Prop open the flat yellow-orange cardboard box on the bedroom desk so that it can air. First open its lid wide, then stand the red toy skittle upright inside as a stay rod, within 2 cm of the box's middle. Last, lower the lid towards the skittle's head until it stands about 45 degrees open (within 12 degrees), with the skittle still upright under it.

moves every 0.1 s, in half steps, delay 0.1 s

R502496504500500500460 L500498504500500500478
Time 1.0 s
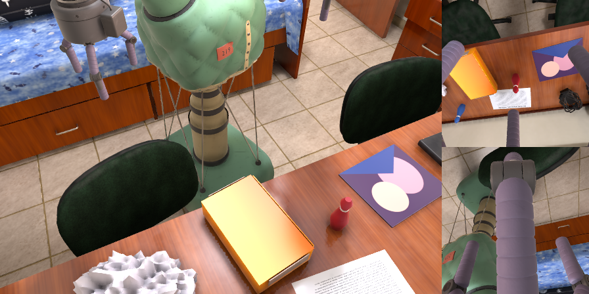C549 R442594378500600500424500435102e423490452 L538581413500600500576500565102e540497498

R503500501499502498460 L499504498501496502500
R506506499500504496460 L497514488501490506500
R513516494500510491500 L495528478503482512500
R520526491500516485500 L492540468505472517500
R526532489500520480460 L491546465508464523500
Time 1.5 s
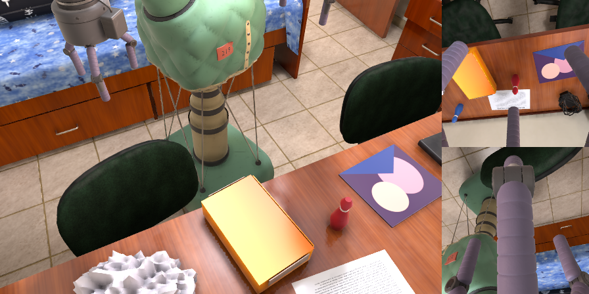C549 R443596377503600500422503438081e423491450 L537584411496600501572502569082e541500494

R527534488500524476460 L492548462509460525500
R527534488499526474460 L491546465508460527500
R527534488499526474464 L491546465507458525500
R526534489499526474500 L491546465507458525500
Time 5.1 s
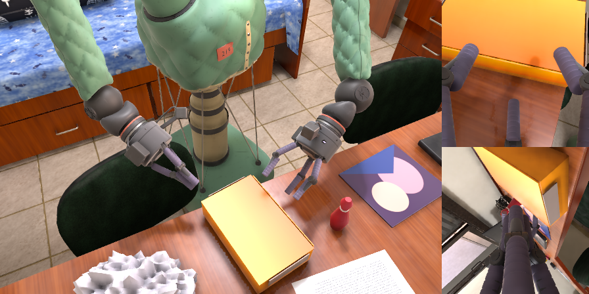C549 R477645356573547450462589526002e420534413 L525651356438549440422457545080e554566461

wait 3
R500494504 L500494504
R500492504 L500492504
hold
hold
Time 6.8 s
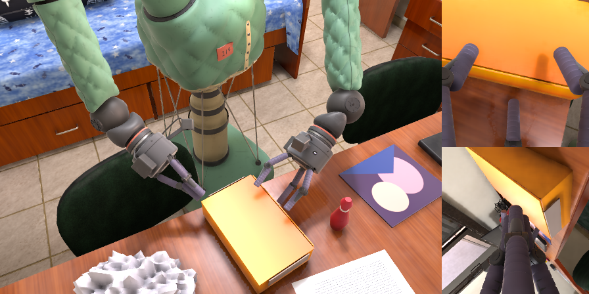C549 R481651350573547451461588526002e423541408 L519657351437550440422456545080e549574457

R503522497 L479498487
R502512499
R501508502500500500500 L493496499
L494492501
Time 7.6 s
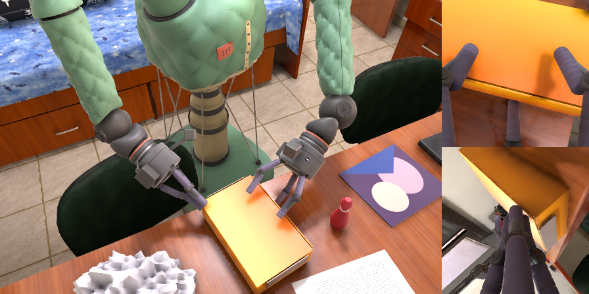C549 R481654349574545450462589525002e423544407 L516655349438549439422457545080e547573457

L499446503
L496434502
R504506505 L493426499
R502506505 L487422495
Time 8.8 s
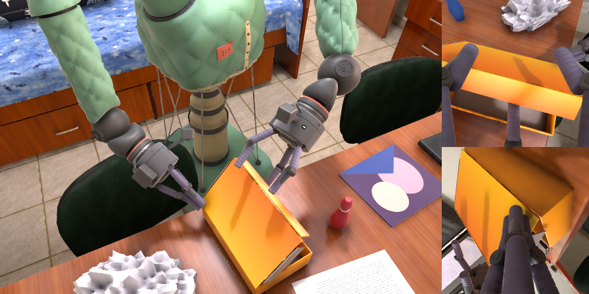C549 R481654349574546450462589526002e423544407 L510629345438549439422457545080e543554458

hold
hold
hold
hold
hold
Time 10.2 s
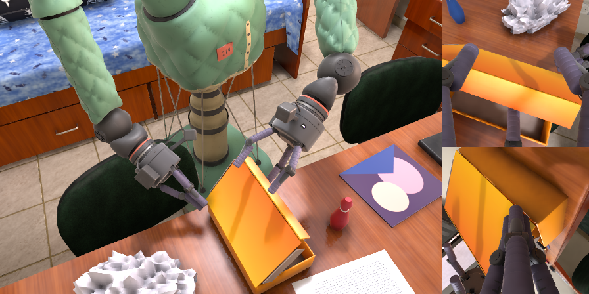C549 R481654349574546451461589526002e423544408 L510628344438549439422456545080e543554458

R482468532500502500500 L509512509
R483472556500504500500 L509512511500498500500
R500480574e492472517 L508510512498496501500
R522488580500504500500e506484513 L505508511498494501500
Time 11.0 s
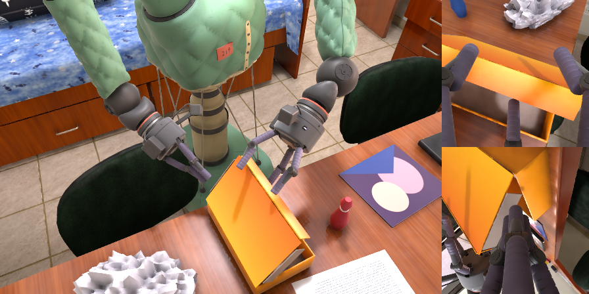C549 R487650365571547447462589528002e427537412 L511632346439547436421456543080e545555459

R591510517 L497498508497494503500
R579510485500504500500 L497498508495494504500
R565514458500504500500 L495496509496494502500
R550520449500504500500 L494494507496494502500
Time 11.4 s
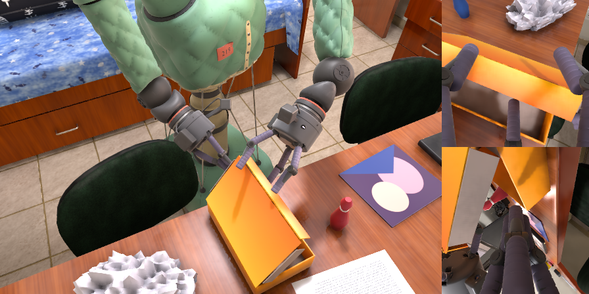C549 R501653367570547446463588529002e436541410 L511632347440545433420455541080e545554460

R531522458 L494490507496494502500
R517524475498504501500 L492488506498494501500
R507516490 L487478501
L479468496
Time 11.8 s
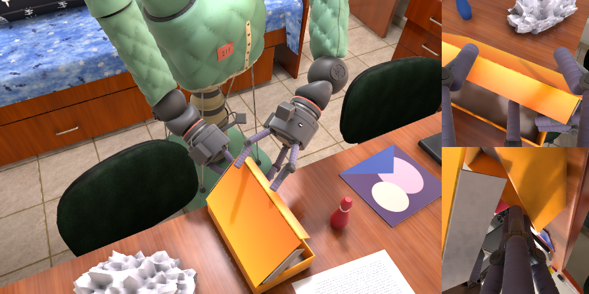C549 R506656360569546444464589529002e440545408 L510631347443544431419455539080e544552460

R502504504500500500500 L461454487
L444442477
L423434464
L404436455
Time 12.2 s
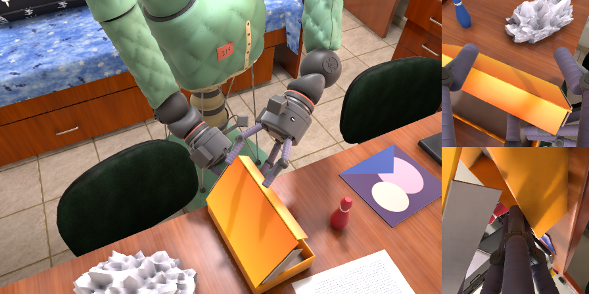C549 R507657360569546444464589529002e440546408 L504625345443544430419455538080e539548459

L388450449
L380470446
L382496447
L393518451
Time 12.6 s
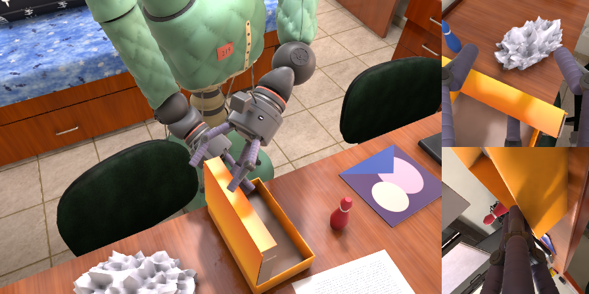C549 R507657360569546444464589529002e440546408 L486618336443544431419455538080e526551455

L413530462
L432534471
L452528482
L469520490
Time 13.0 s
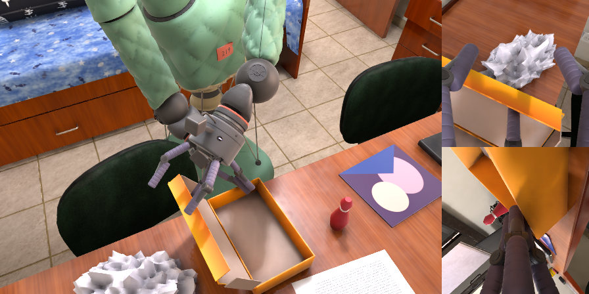C549 R507657360569546444464589529002e441546408 L472623329443544431419455538080e517562451

L491502500
L510482509
L531460517
L544446524
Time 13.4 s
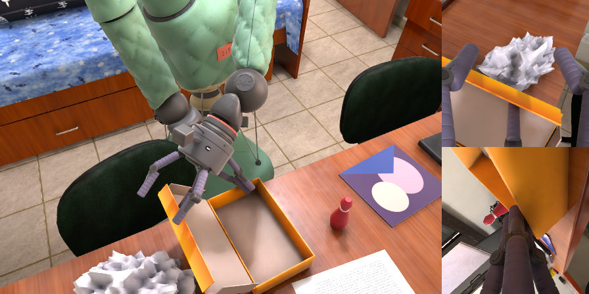C549 R507657360569546444464589529002e441546408 L471623328443544430419455538080e517561451

L541444523
L531452521
L517468514
hold
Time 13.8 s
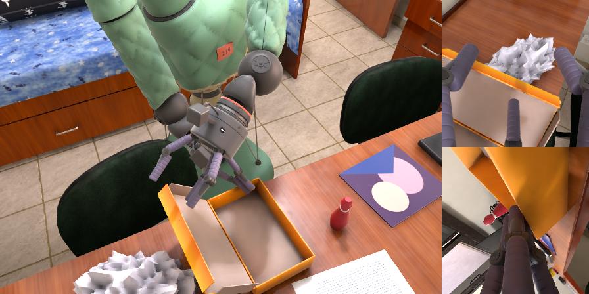C549 R507657360569546444464589529002e441546408 L477615331443543430419455538080e521552453

hold
hold
hold
L514492507500502496474
L527490512499506487500
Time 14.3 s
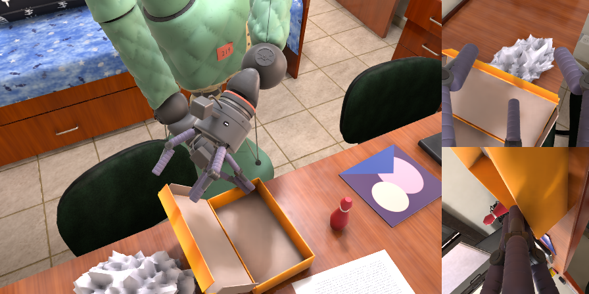C549 R507657360569546444464589529002e441546408 L477614331443544430419455538080e522552454

L550492519498510477500
L566500525496516467500
L574508528497520458500
L578514529498522455500
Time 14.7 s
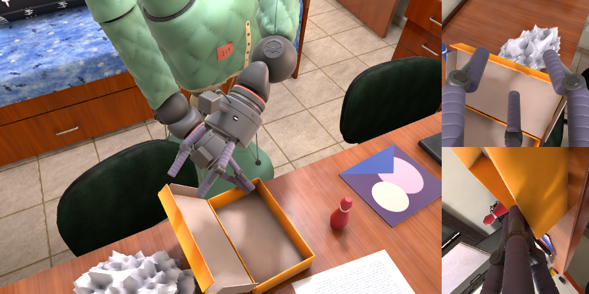C549 R507657360569546444464589529002e441546408 L485614334445550433416466543054e526547455

L578516529497522453500
L578516529497522453500
L578518529499522452500
L580518528499522452500
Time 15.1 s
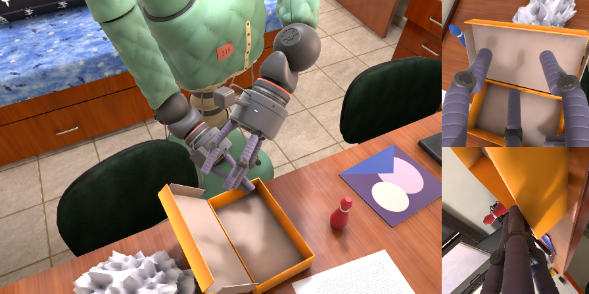C549 R507657360569546444464589529002e440546408 L497617338452562439417489554054e531544456

L580516528499522452500
L580518528497522453500
L578518529497522453500
L580518528497522453500
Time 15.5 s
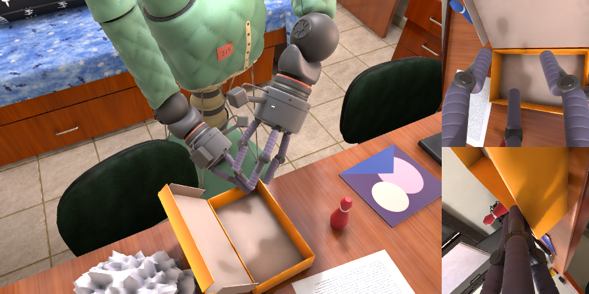C549 R507657360569546444464589529002e440546408 L510621342462573443424510564054e535542458

L578518529497522453500
L580518528497522453500
L579518526499522452500
L581518525499522452500
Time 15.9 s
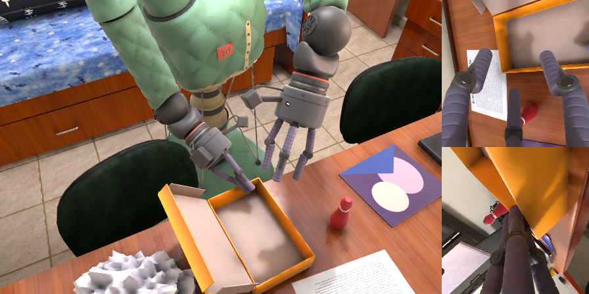C549 R507657360569546444464589529002e440546408 L522624346475580446437529572054e538539460

L579518524497522453500
L579520524497522453500
L579520524497522453500
L580522521497522453500
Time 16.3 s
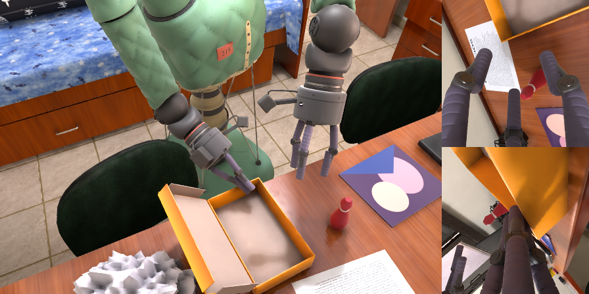C549 R507657360569546444464589529002e440546408 L533627350488584447454542578054e540538461

L579528520498520455500
L576530512497520458500
L562532505498516466500
L545532498500510476500
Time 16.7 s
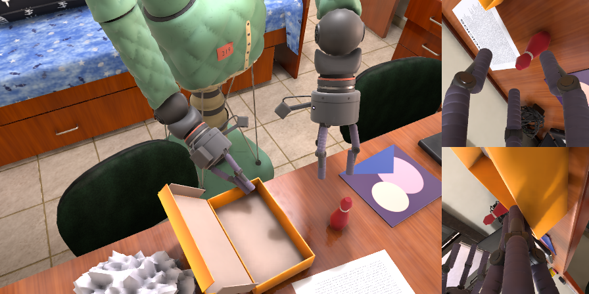C549 R507657360569546444464589529002e440546408 L547632352504584446478553582054e543539462

L526522495
L512510497499502494500
hold
hold
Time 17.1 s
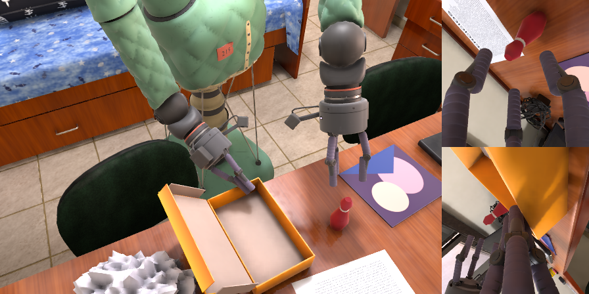C549 R507657360569546444464589529002e440546408 L552636352509584447485554583054e544542461

L500496504
hold
L500500500
L502508495
L506520484
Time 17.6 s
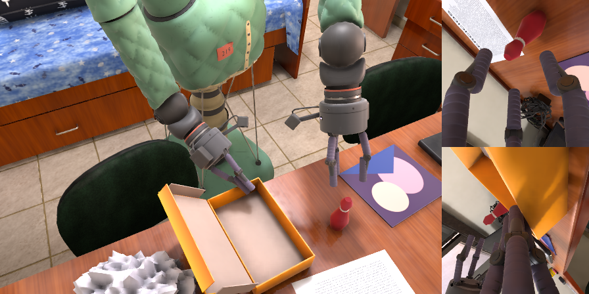C549 R507657360569546444464589529002e440546408 L552637352509584446485554583054e543543461

L509534476499500498500
L509542472
L507544473
L505538476
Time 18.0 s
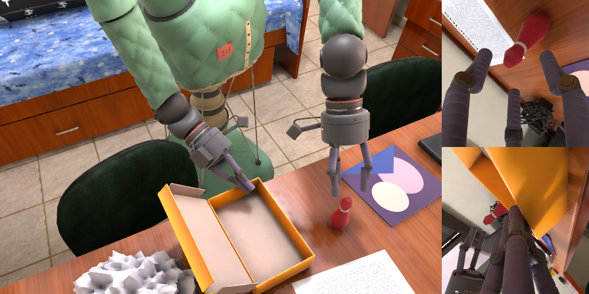C549 R507657360569546444464589529002e440546408 L553642347509584446486554583054e543551457

L503528483
L503518488
hold
hold
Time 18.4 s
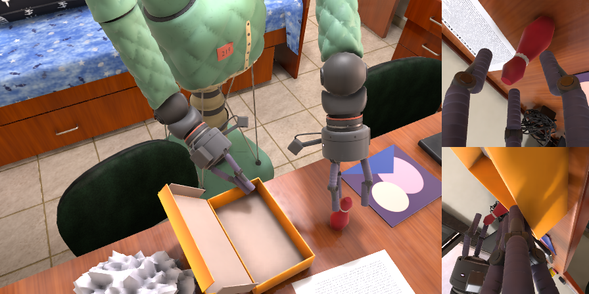C549 R507657360569546444464589529002e440546408 L554647344510584446486555583054e542558456

hold
hold
L500496504500500500468
hold
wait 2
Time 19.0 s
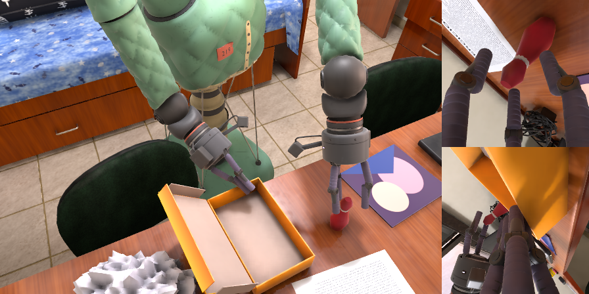C549 R507657360569546444464589529002e440546408 L554648344510584446486555583051e542558455

hold
hold
L499494503
L499486503
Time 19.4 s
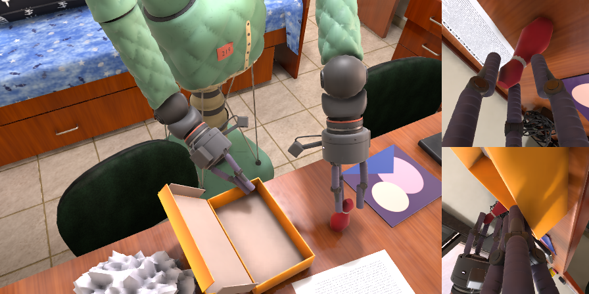C549 R507657360569546444464589529002e440546408 L554648344510584446486555583035e542558455

L497474503
L492454501500506500500
L481438502500512500500
L464432498500522500500
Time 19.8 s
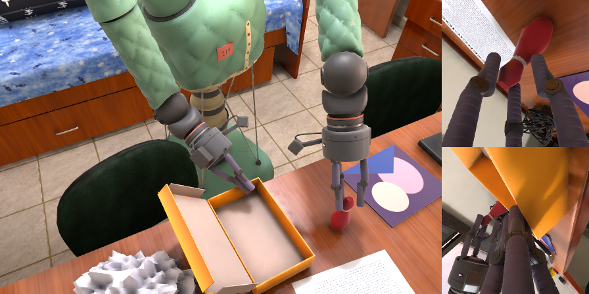C549 R507657360569546444464589529002e440546408 L553644344509584446487555583035e542554456

L448436497500530500500
L428448495500538500500
L414458494500542500500
L405468494498544501500
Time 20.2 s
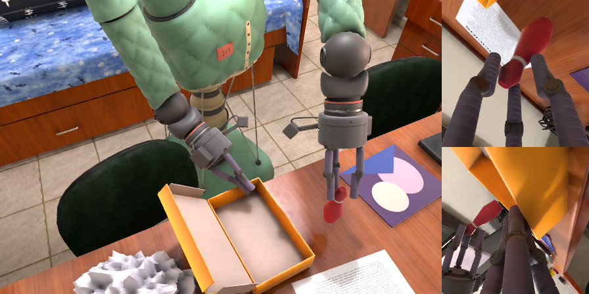C549 R507657360569546444464589529002e440546408 L545635343500584446500554584035e539549457

L400472492499546503500
L398478493501546502500
L398482493500546500500
L404492495500544500500
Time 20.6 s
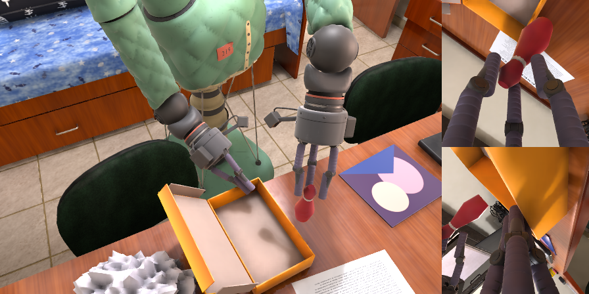C549 R507657360569546444464589529002e440546408 L529631341487584447521554581035e534549455

L414504494498540501500
L431526498498534501500
L449542499498526501500
L470546500
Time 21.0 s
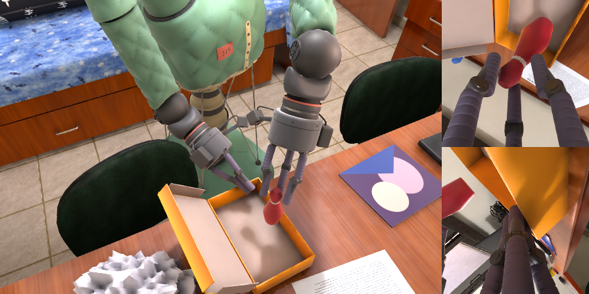C549 R507657360569546444464589529002e440546408 L516633339476584451538554575035e529556453

L486540502500508500500
L495526502
hold
hold
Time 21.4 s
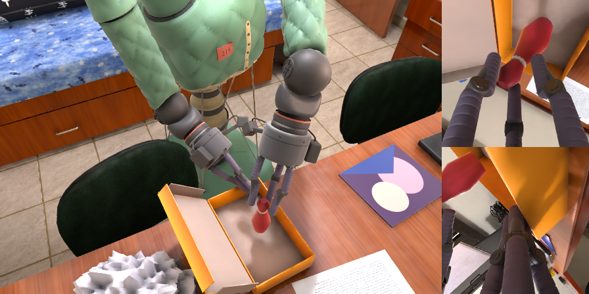C549 R507657360569546444464589529002e440546408 L513640339473584453542554573035e528561451

hold
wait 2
L501508508496500502500
L504518509494500501500
L505530511493500499500
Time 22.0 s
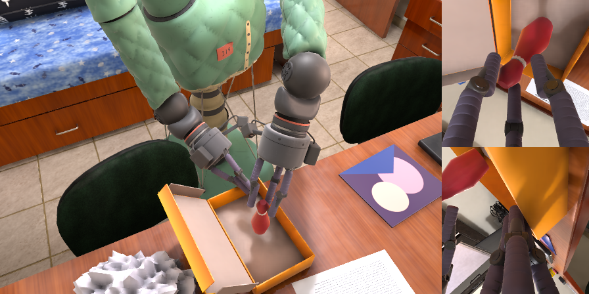C549 R507657360569546444464589529002e440546408 L513640339473584452542555573035e528561451

L504532509493500499500
L501528508
L501522506497500499500
hold
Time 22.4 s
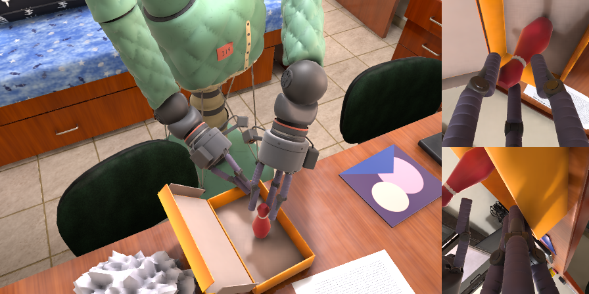C549 R507657360569546444464589529002e440546408 L513646340474582449542557571035e530561452

hold
L500500504
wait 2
L500500504500500500518
hold
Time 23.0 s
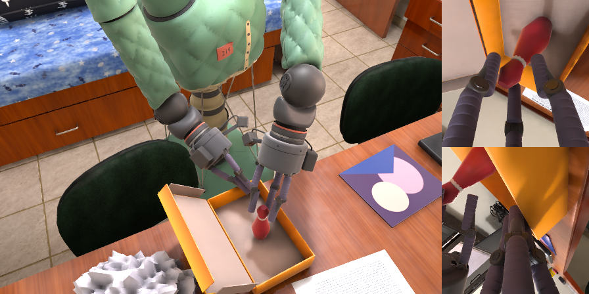C549 R507657360569546444464589529002e440546408 L513647340474582449542557570035e530561452

hold
hold
hold
L501494502
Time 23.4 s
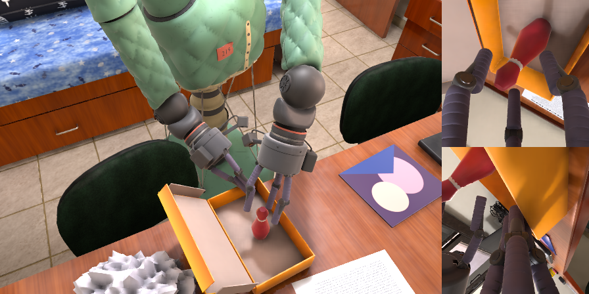C549 R507657360569546444464589529002e440546408 L513647340474582449542557571053e530562452

hold
L503488507
L506480513
L511464524
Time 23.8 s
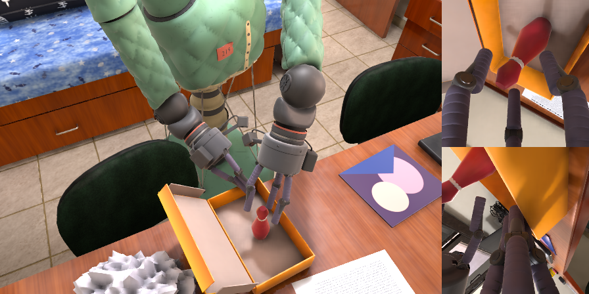C549 R507657360569546444464589529002e440546408 L514646341474582449542557570053e530560452

L514452531
L516446532
L514452531
L510466522
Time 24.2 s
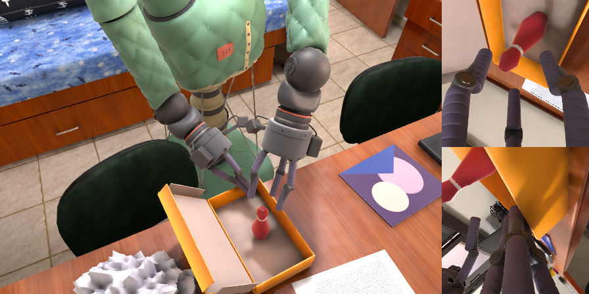C549 R507657360569546444464589529002e440546408 L516639345474582449542557570053e533550455

hold
hold
hold
hold
R499490507 L509492509502498510460
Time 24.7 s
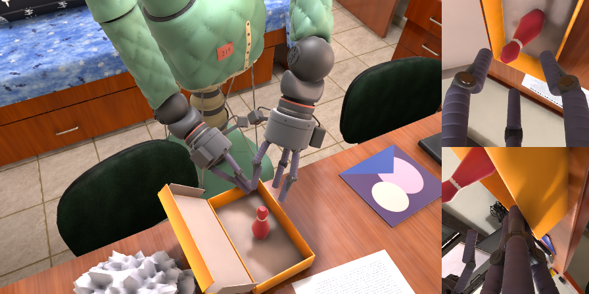C549 R507657360569546444464589529002e440546408 L516637346474582449542557571053e534548456

R497478508 L518490516507498521460
R488466516 L525492526510496533460
R477456523 L522498534512494541500
R473462527 L513508538514494546500
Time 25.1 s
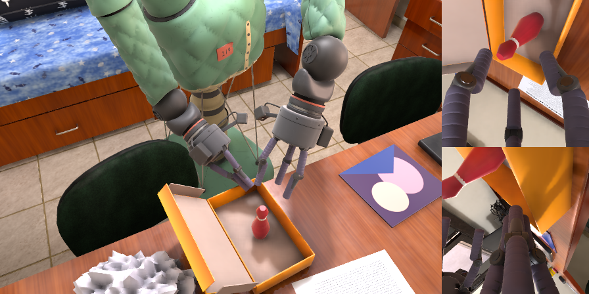C549 R505653362568546444464589529002e439542409 L519637349463580452532559574046e539549457

R472468526 L502520539515494548460
R481468517501496506500 L495526533513494549470
R489460509502494514500 L488530532513492549500
R496440506501490528500 L484530529513492549500
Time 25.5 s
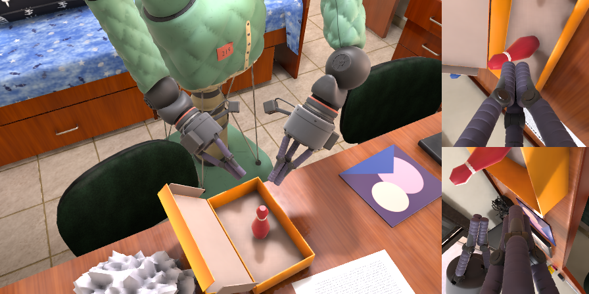C549 R502649365568548445461588529002e436536413 L519641354445571456513559579002e546555458

R497422503503488536500 L484530529513492549500
R496408500502486543500 L482532528516494550500
R490406491502488545500 L483532525515494548500
R479414477504490544500 L484534523515494548500
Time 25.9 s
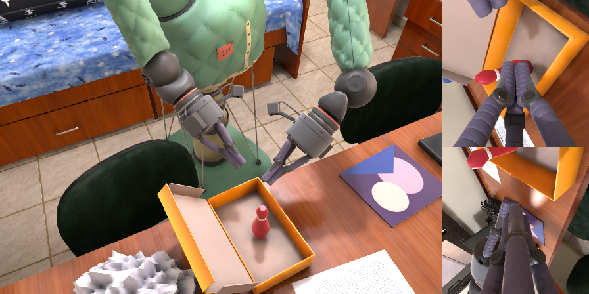C549 R501636364560562449442577526002e437519422 L516647358429557459495554584002e549565457

R468426462505494541500 L486536522511494545500
R455444443510498542500 L488540516509494535500
R446456428512502543500 L489538509506496524500
R444466424513506540500 L493532503
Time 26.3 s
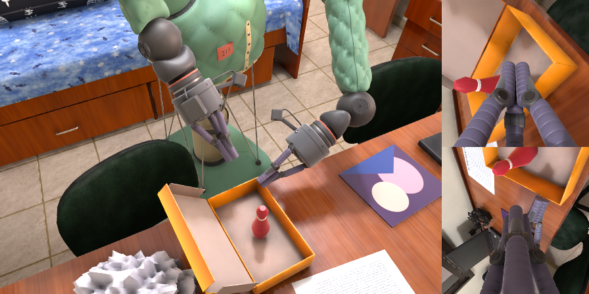C549 R495626356545577454425560527002e436510428 L514653361420544460481546587002e551577457

R445472426514506536500 L495524502
R448476431516508532500 L496516502
R442472423521508532500 L497508503
R438468414526510534500
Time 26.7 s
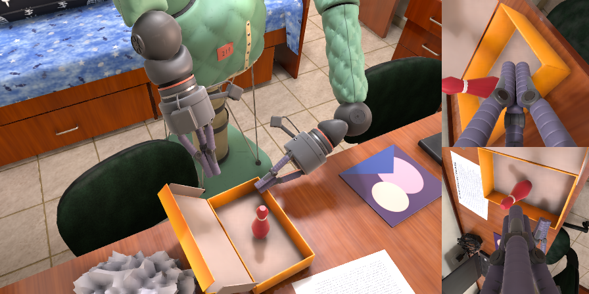C549 R486623344527587460416542535002e437507422 L513656360419542459480545587002e550582457

R432466406531512534500
R432466406532514532500
R433470409532516527500
R437478418531516521500
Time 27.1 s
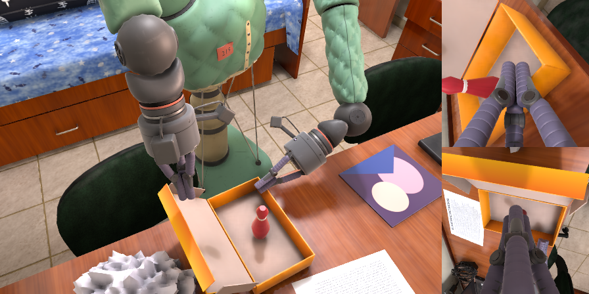C549 R476618328509596474413520546002e441514413 L513656360419542459480546587002e550582457

R449500435530512517500
R463524451530510513500
R477554473528506509500
R488574488526506508500
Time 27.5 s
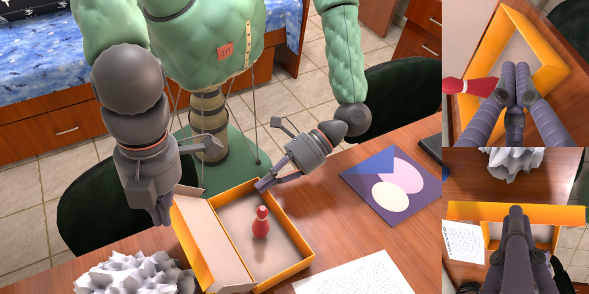C549 R469621319500600491415505553002e445528403 L513656360419542459480546587002e550582457

R497582499518504505500
R503576503
R504564505
R505548506
